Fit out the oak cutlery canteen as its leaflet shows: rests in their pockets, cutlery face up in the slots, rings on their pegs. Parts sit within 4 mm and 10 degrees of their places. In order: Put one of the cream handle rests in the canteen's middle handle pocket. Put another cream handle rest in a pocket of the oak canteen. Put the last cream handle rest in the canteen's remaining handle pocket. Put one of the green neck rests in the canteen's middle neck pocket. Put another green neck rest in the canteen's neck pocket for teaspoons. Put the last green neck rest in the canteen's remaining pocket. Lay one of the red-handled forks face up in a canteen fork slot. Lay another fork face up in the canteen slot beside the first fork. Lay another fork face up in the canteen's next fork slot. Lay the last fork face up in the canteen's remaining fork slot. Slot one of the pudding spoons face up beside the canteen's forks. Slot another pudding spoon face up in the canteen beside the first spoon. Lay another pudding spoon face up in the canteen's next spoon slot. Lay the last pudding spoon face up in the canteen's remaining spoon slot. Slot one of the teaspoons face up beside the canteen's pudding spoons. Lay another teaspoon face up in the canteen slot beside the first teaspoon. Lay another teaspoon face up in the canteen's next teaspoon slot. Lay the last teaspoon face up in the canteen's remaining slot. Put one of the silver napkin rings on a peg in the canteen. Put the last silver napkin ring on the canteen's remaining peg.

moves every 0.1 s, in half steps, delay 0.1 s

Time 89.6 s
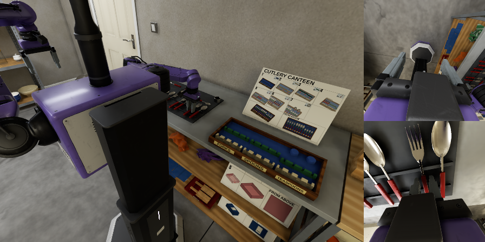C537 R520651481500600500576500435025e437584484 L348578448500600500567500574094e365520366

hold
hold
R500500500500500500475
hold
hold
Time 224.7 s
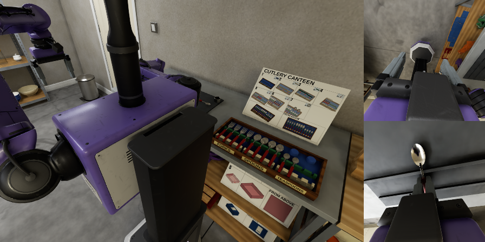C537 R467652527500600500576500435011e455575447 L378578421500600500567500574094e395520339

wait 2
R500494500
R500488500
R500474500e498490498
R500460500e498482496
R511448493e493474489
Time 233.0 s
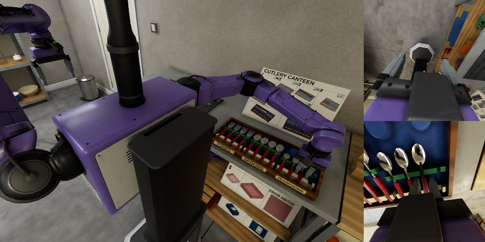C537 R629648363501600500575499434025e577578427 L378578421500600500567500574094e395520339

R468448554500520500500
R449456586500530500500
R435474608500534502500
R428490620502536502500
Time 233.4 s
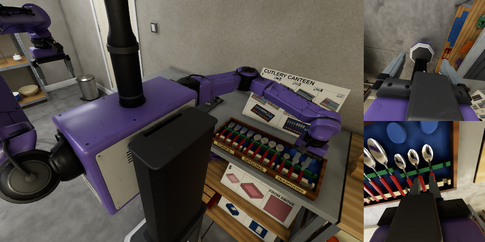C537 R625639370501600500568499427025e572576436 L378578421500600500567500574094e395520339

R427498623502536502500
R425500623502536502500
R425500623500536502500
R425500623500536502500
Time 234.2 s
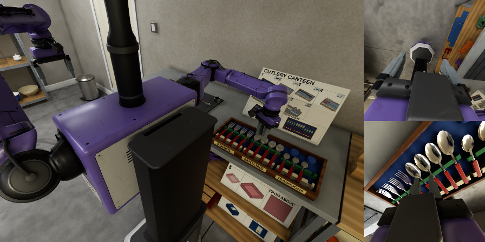C537 R600638412501600500532499405025e536580466 L378578421500600500567500574094e395520339

R427500623502536500500e366482522
R425500625502536500500e366480510
R425500625500536502500e371478502
R425500625500536502500e380468491
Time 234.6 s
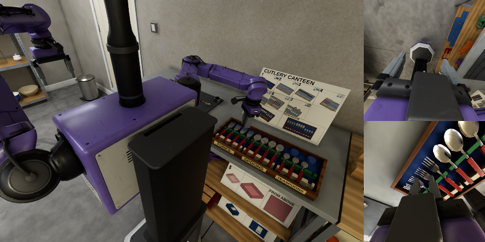C537 R587638433501600500511500401025e512577471 L378578421500600500567500574094e395520339

R427500625500536502500e390468484 Le500502500
R427500625502536500500e401472478
R427498623502536500500e413474475
R427502623502534500500e421472472
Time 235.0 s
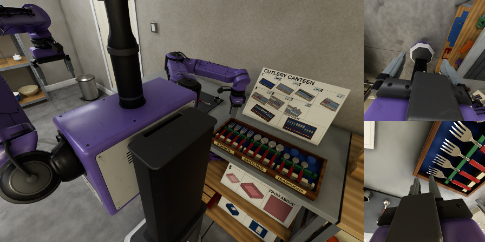C537 R576638451500600499492499400025e492572469 L378578421500600500567500574094e395520339

R427500623502534502500e435472473
R427498623502536500500e447474474
R427498623500536500500e455480477
R427500623500536500500e468482481
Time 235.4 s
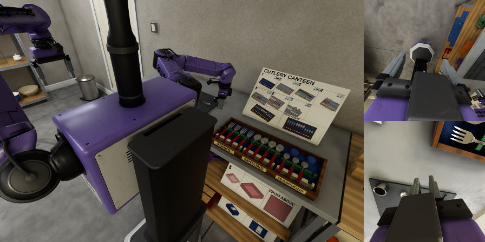C537 R564638473500600500471500404025e480568465 L378578421500600500567500574094e395520339

R427502623500536502500e476488486
R427504623502536502500e487490491
R428508620502534500500e496494496
R435514608502532500500e500502500
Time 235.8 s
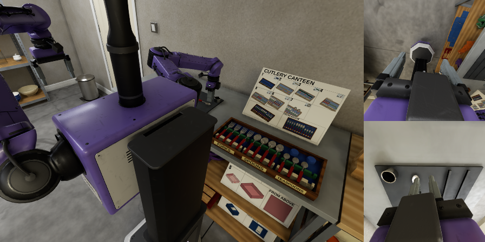C537 R549638497500600499449499414025e475565462 L378578421500600500567500574094e395520339

R447518590502528500500e504508504
R464522560502520500500e505516506
R480522536502514500500
R492516515
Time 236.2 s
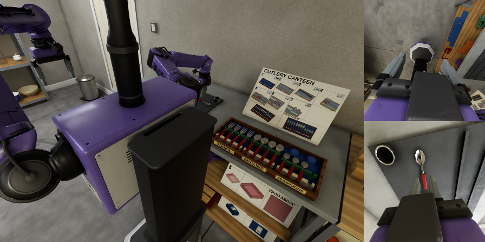C537 R539641513500600499435500424025e476566462 L378578421500600500567500574094e395520339

hold
hold
hold
R500510500
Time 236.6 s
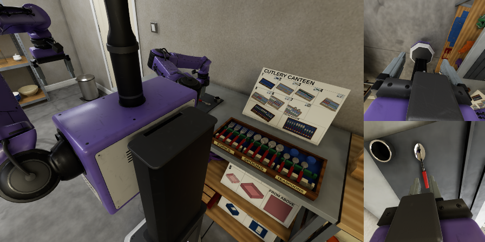C537 R538643515500600500433500426025e476568463 L378578421500600500567500574094e395520339

R500524500
R500540500
R500546500
R500540498
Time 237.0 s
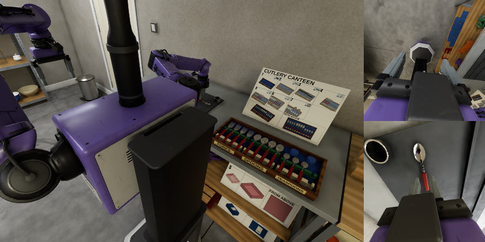C537 R538648515500600500433500426025e476569463 L378578421500600500567500574094e395520339

R500530498
R500516500
R500506500
hold
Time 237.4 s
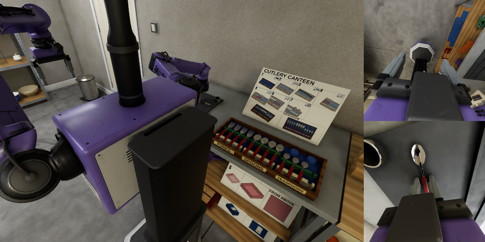C537 R538653515500600500433500426025e477572464 L378578421500600500567500574094e395520339

hold
R500500500500500500475
hold
hold
hold
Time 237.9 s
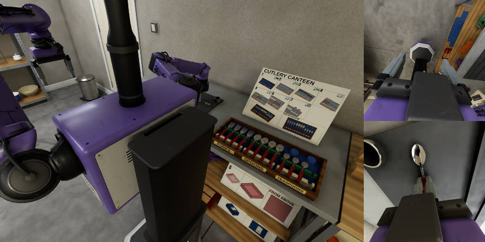C537 R538653515500600500433500426011e477572464 L378578421500600500567500574094e395520339

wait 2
R500494500e496506498
R500484500
R500468500
R500450498
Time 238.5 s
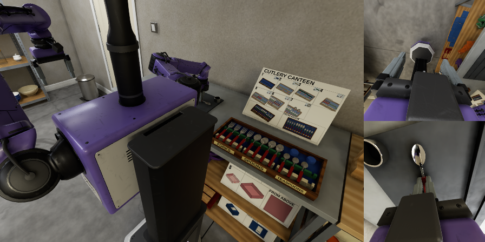C537 R538651515500600500433500426011e476572464 L378578421500600500567500574094e395519339

R508438485500496500500
R522434463500488500500e493464491
R541446433498478500500e493472491
R556464407498472500500e495486494
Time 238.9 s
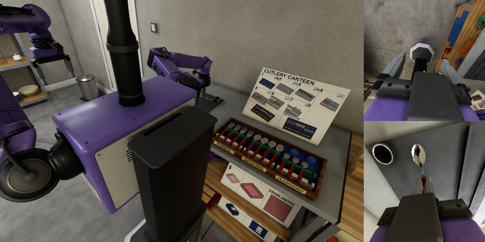C537 R540641512500600501436501423011e476566462 L378578421500600500567500574094e395519339

R567480390498468502500e502494500
R572492382498466500500e509502505
R574498379498466500500e517506510
R574500379498466500500e526510515
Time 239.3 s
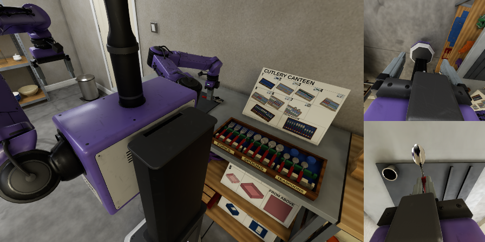C537 R551638494500600500452500412011e475565462 L378578421500600500567500574094e395520339

R574500379498468500500e536518520
R574500379500468500500e545520523
R574500379500468500500e557524526
R574500379500466500500e567524527
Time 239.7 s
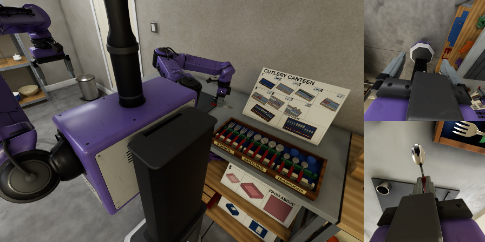C537 R562638476500600500467500405011e481567465 L378578421500600500567500574094e395520339

R574500381498466500500e575524526
R574500381498466500500e587526525
R574500381498466500500e595530522
R574498381500466500500e604528517
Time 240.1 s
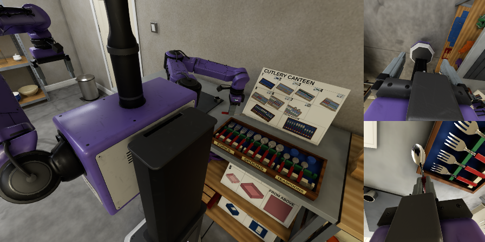C537 R577638452499600500490500401011e494571470 L378578421500600500567500574094e395520339

R574500379500466500500e615526508
R574500379500468498500e621524499
R572500380500468498500e624520491
R572498382500466498500e626520476
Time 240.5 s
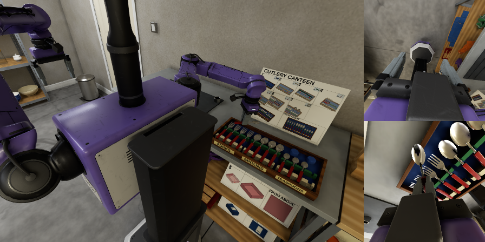C537 R588638434499600500507500400011e514575471 L378578421500600500567500574094e395520339

R572498382498466500500e627516468
R574500381498466500500e624516459
R574500381498466500500e625506446
R574500381500466498500e618502437
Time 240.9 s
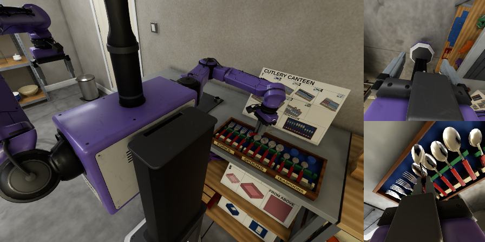C537 R602638411499600500529500404011e536578467 L378578421500600500567500574094e395520339

R574500381500466498500
R574500379500468498500
R574500379500468500500
R574500381500468500500
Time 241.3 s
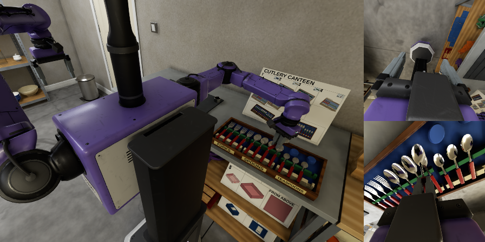C537 R615638391499600500548500412011e556578454 L378578421500600500567500574094e395520339

R574500381498466498500
R574504381498466498500
R570510388498468498500
R564516401500472498500
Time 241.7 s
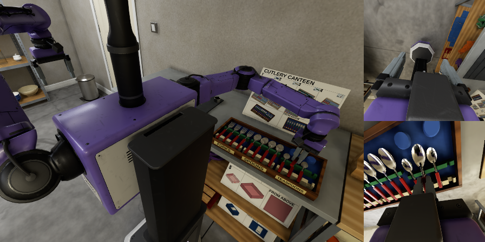C537 R627638370498600500564501423011e572576436 L378578421500600500567500574094e395520339

R548520424500476498500
R533524452500484498500
R518522476498490498500
hold
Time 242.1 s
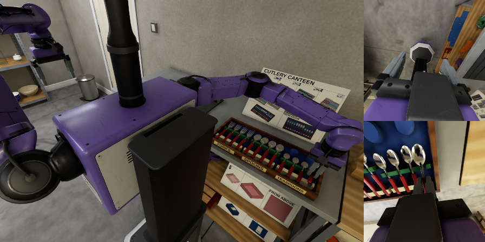C537 R635642357499600500574501433011e579576419 L378578421500600500567500574094e395520339

hold
hold
hold
hold
R502508500
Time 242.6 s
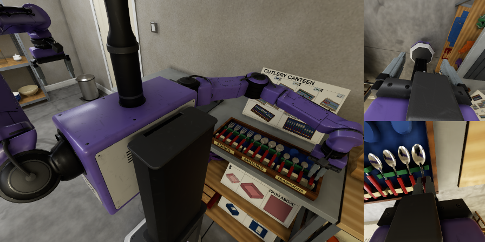C537 R635643356499600499575500433011e580577418 L378578421500600500567500574094e395520339

R502516502502498500500
R502522500
R502520500
R502518500e498512500
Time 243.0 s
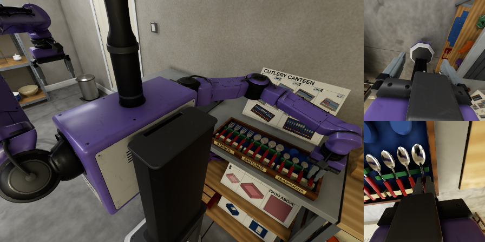C537 R636645357499600500575500434011e580577418 L378578421500600500567500574094e395520339

R500516500
R500514500
R500510500
hold
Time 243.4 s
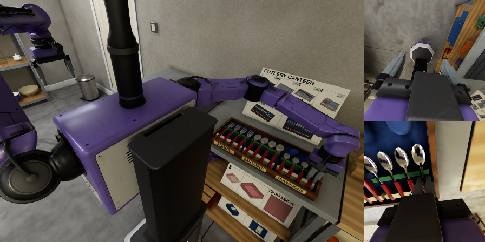C537 R636648357499600500575500434011e580579417 L378578421500600500567500574094e395520339

hold
hold
R498502500500500500519
hold
R500500500
